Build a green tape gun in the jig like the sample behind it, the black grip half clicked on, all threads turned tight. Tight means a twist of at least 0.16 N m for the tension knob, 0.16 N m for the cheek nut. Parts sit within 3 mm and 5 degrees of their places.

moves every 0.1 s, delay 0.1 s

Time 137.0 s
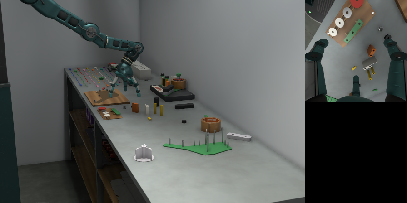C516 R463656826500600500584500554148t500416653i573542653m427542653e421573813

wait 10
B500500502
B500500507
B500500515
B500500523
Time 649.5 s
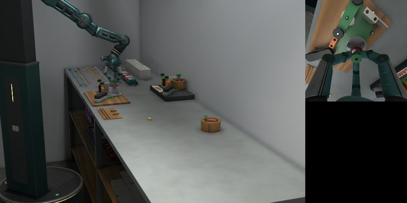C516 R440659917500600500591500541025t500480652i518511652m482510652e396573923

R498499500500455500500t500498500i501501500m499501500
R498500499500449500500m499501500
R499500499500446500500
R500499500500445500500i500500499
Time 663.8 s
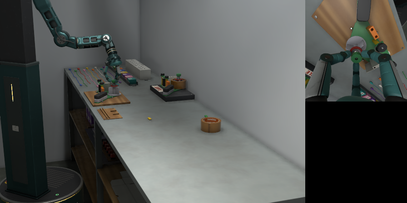C516 R440659917499600500423499564031t500477652i521512652m479512652e361599923

hold
R500500500
hold
hold
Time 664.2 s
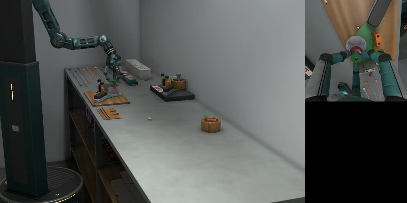C516 R440659917500600500414500551032t500476652i521512652m479512652e359599922

hold
R499500500
hold
R499500500
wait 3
R501501500t500504500i497498500m504498500
hold
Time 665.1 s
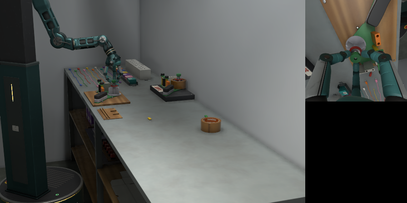C516 R440659917500600500414500551032t500476652i521512652m479512652e359600922

Rt500504500m504498500
R500500500500502500500t500498500i497498500m499500500
R500500500500516500500t500502499i498499499m503498498
R500500500500532500500t500506497i494497497m508496496
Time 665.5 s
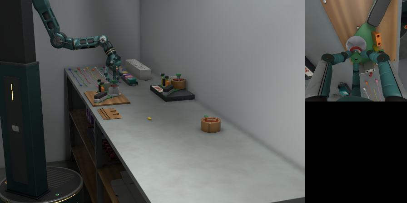C516 R440660917500600500416500554027t500477652i518510652m481511653e360599922

R501499500500545500500t500507498i493496497
R501499500500552500500m508495497
R500499500499554500500t500506498i493496497m509495496
R500499500499555501500t500507497i492495496m510494495
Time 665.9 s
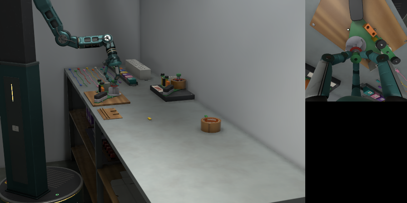C516 R440660917500600501466500594025t500479652i517510652m482510652e370594926

R500499500500555501500t500508497i491495496m511494495
R500499500500555500500m511494495
R499499500500555500500
R500499500500554500500
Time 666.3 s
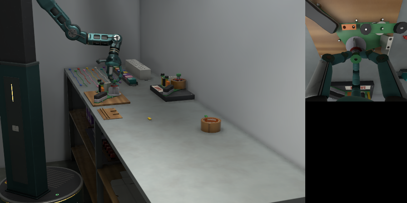C516 R440660917500600500543500590024t500479652i517510652m482510652e386584926

R500500500500550500500
R501500500500544500500
R501500500500528500500t500506498i493496497m510495496
R501500500500512500500t500505498i494498498m508496497
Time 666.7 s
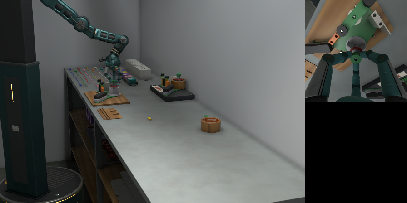C516 R440660917500600500590500543024t500479652i517510652m482510652e398572923

R500500500
hold
Rt500504498i495498498m507497497
R499500500t500502499i498499499m503499499
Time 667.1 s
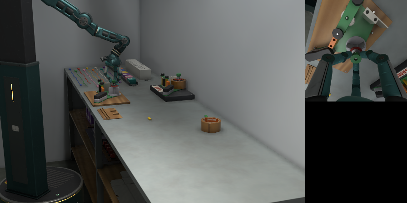C516 R440660917500600500592500539025t500479652i517510652m482510652e398571922

R499500500501498501500t500499500i501500500m499500500
R499500500501485501500t500499500i501501500
R499499499500469500500t500498500i502501500m499501500
R498499500500455499500
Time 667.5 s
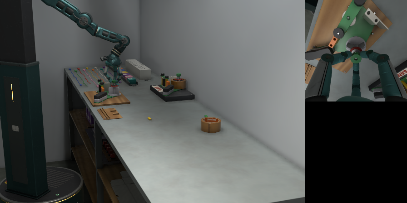C516 R440660917499600501586500551028t500477652i519511652m481511653e394576924

R499499500500448499500
R499500500500445500500
R500500500499444500500
R500500500499444500500i501500500
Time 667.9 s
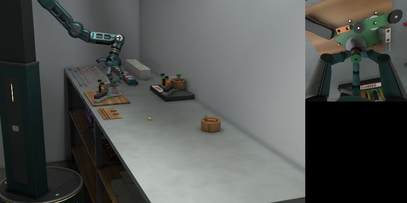C516 R440659917500600501528499596030t500476652i520511652m480512653e379589926

R500500500500444499500
R500500500500444499500
R500500500500445500500
R499500501500448500500m499500500
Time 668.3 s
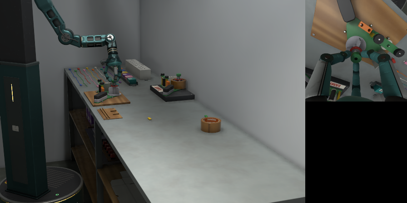C516 R440659917500600500450500586030t500477652i520512652m480512653e365597924

R499501501500454499500
R500501500500470499500i501500500
hold
hold
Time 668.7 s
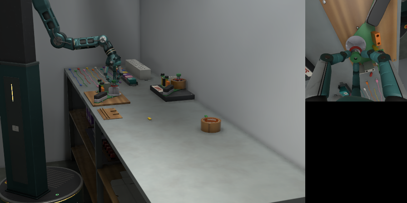C516 R440659917500600500412500548031t500476652i520512652m479512653e359600922

hold
R500500499500500500500t500504500i496498500m505497500
R500501499
Rt500505500i496498500m505497500
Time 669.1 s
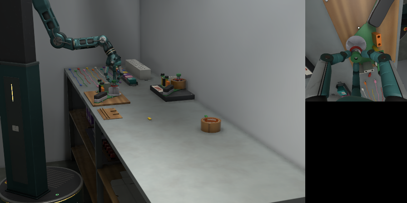C516 R440660917500600500412500547028t500478652i520511652m481511653e359600922

R500500500500503500500t500501500i499499500m502499499
R500500500500516500500t500504498i495497497m506497497
R500500499500532500500t500507496i490494495m510494494
R500500499500545500500m510494495
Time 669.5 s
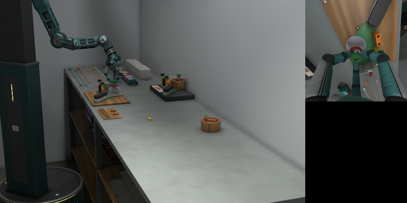C516 R440660917500600500420500560025t500479652i518511652m482510653e361599923

R500499500500553501500t500506498i493496497m508495496
R500499500500555500500t500507498i492495497m509495496
R500499500500556500500t500508497i491495496m510494495
R499499500500556500500i490494495
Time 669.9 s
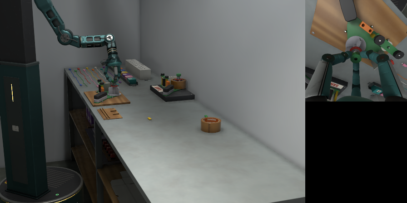C516 R440660917500600501482499598024t500479652i518510652m483510652e374592926

R499499500500556501500t500508496m511493494
R499500500500556501500
R499500500500555501500
R500500500500551501500t500505498i494496497m508495496
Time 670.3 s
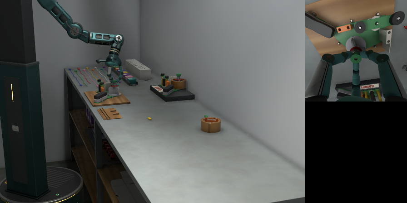C516 R440660917500600500559499581024t500480652i518510652m483510652e389581925

R500500501500544501500
R500500501500528500500m507495497
R499500500500512500500t500506498
R499500500
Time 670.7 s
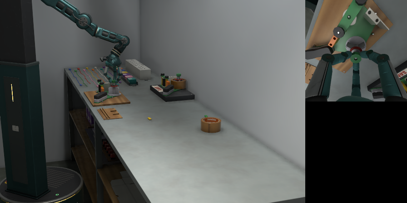C516 R440660917500600500592500540024t500479652i518510652m483510652e398571922

Rt500507497i492495496m509494495
Rt500506498i493496497m508495496
Rt500502499i497498499m503498499
R499500500500498500500t500499500i501500500m499500500
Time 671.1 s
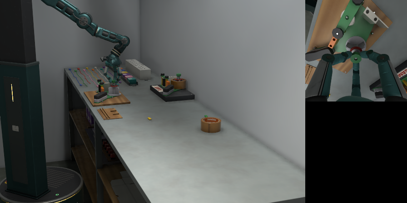C516 R440660917500600500592500540025t500479652i518510652m483510652e399571922

R499499500500486500500t500499500i501501500m499501500
R499499499500471500500t500498500i502501500m498501500
R499499499500457500500
R499500500500450499500
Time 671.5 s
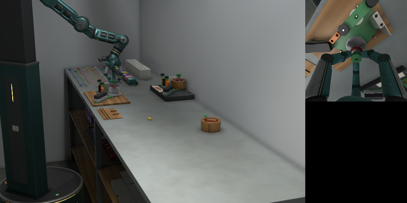C516 R440660917500600501571500570029t500477652i520512652m481511653e391579925

R500500500499447499500m499501500
R500500500499447500500
R500500501500450500500
R500501501500455500500
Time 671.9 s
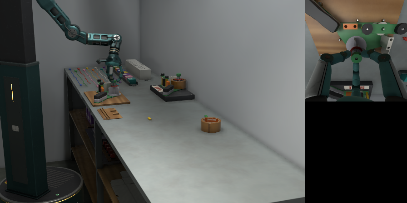C516 R440660917500600501504499600031t500476652i521512652m480512653e377591926

R500501500499472500500
R500502500500489500500
hold
hold
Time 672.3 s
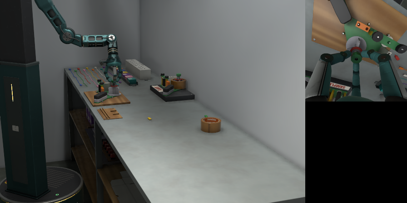C516 R440660917499600500478500598031t500476652i521512652m480512653e372594926

hold
hold
Rt500505500i496498500m505497500
R499500501
Rt500505500i496498500m505497500
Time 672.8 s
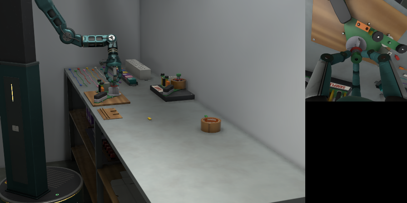C516 R440660917500600500479500598027t500479652i519511652m481511653e372594926

R499500500499501500500t500503498i496498498m505497497
R499500500499510500500t500509495i488493493m513492492
R499500500500519500500t500515492i481489488m521488487
R500500500500527500500t500517492i480488488m522487487
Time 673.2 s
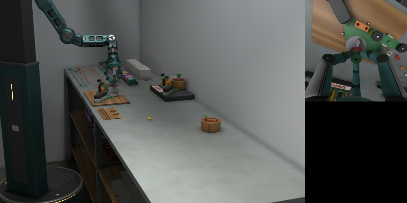C516 R440660917500600500488500599024t500480652i517510652m482510652e374592926

R500500500500531500500
R499499500500533500500
R499499500500533500500
R499499500500533500500
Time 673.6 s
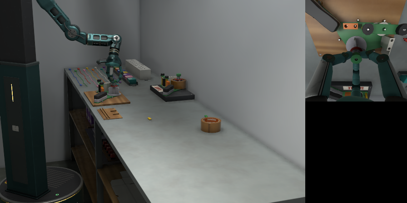C516 R440660917500600500531500595023t500481652i517510651m483510652e383586926

R499499500500533500500
R500499500501533500500
R500499501501533500500
R500499501500531500500
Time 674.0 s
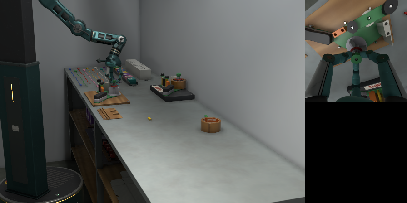C516 R440660917500600500571500571023t500481652i517510651m483510652e392578925

R500499501500527500500
R500499500500517500500
hold
hold
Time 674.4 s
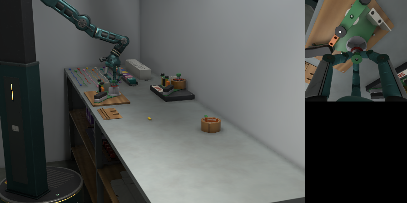C516 R440660917500600500589500546022t500482651i518510652m484509652e397573923

hold
R499499501500499500500
R499499501500496500500
R499500501500496500500
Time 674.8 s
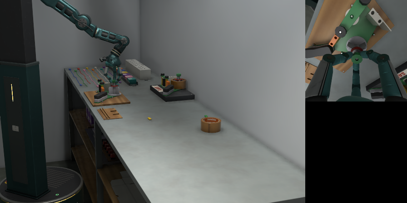C516 R440660917500600500587500549022t500482651i518510652m484509652e396574923

R499500501500497500500
hold
R498499500
hold
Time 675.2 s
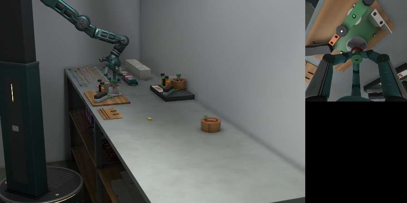C516 R440660917500600500586500551022t500482651i518510652m484510652e395575923

R499500500
hold
hold
Rt500511495i484491492m516492492
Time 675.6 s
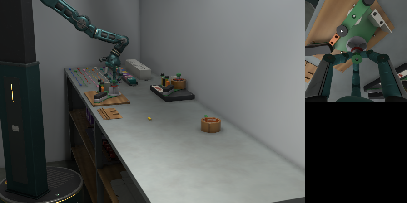C516 R440660917500600500586500551022t500482651i518511652m483510652e395574923

Rt500504499i494497498m506497498
Rt500499500i501500500m499500500
Rt500499500
Rt500498499i501501499m499501499
hold
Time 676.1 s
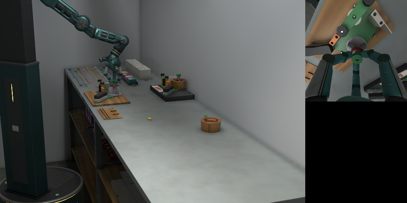C516 R440660917500600500586500551027t500480652i520512652m481511653e395574923

Rt500499500
hold
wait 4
R501499500
hold
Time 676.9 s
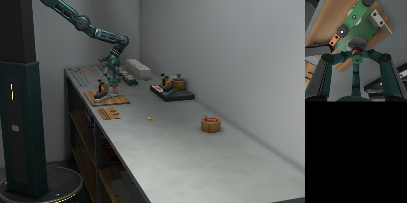C516 R440660917500600500586500551028t500479652i521512651m481511652e395574923

hold
hold
R500498501500495500500
R500497501500489500500
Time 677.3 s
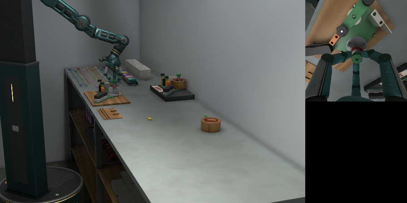C516 R440660917500600500585500553028t500479652i521512651m481511652e395575923

R500496501500481500500
R500495501500474500500i499499501
R500494502500470500500m500500501
R500494502500469500500
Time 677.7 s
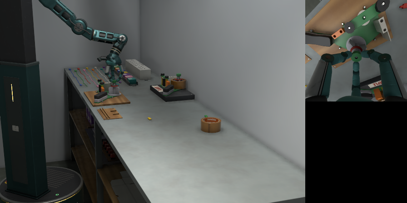C516 R441658917500600500562500579028t500479652i520512652m481511652e388582925

R500491504500475500500
R500488509499482500500t500499500m499500500
R502481523500483500500t500498501i501500500
R503475537500479500500m499501500
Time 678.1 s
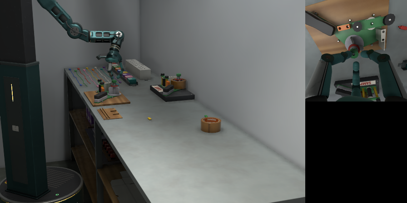C516 R441652922500600500534500594029t500478652i520511652m480511653e382587928

R504472550500475500500
R505472556500472500500t500499500
R506471558500471500500
R505471558500471500500
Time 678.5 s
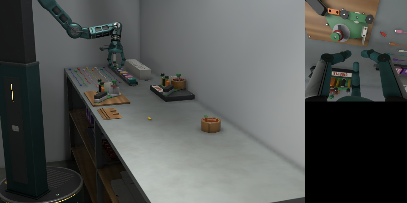C516 R443640944500600500496500600031t500476652i520512652m480512653e380586939

R505471557500471500500i501500500
R506471558501470500500
R506472558501470500500
R505472558501471500500
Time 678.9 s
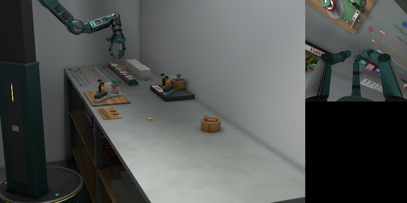C516 R445628968500600500454500589031t500476652i521512652m479512653e381581951

R505471558500471500500
R505472556500471500500
R504477549501475500500
R503483540501480500500
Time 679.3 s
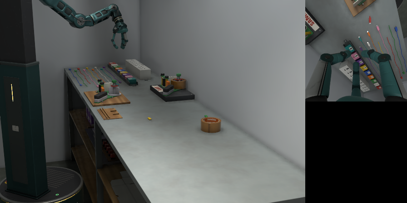C516 R446617991500600499423500563031t500476652i521512652m479512653e382572962

R502493525501487500500
R502502512501493499500
R501505504
hold
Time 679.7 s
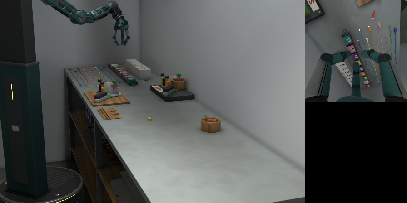C516 R447616999500600500415500553031t500476652i521512652m479512653e383570965

R500500500500500500500
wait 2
B500500501
B499500506
B497500516
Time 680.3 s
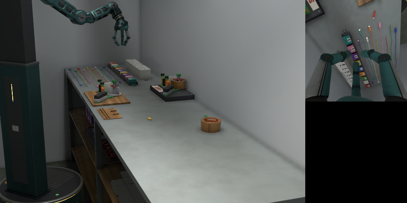C516 R447616999500600500415500552031t500476652i521512652m479512653e382570966

B495500528
R498499500 B493500538
B491500548
R498500500 B490500556
